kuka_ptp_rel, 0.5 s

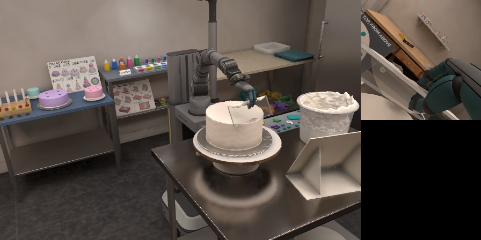R joints 19 28 12 63 2 29 -8, 686 -82 324, 40 -1 -91, 91 -7 40, 0, tips 9 26 105, 18 37 100, 3 40 101. Torso joints 563. Base. Camera 1791 -907 895, -83 37 -42, 42 90 -4

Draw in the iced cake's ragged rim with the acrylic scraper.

PTP_REL {A1 4.36, A2 -7.22, A3 2.57, A4 11.14, A5 3.67, A6 -3.61, A7 -3.54}
GRIP(0.0)
